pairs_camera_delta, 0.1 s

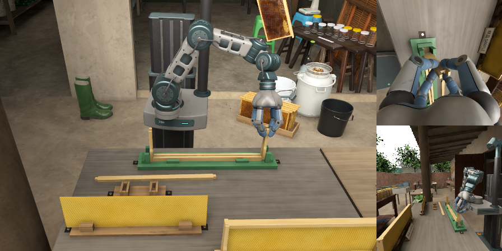R 294 26 1236, 0 99 12, -68 9 -72, 13, tips 0 -16 156, 16 0 156, 0 16 156, -17 0 156. Base. Camera 833, 2 -84 -54

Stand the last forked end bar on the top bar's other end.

position x=+0 y=+5 z=+3 grip=-13 thumb thumb_x=+0 thumb_y=+11 thumb_z=-6 index index_x=-18 index_y=+0 index_z=-10 middle middle_x=+0 middle_y=-19 middle_z=-11 ring ring_x=+18 ring_y=+0 ring_z=-10
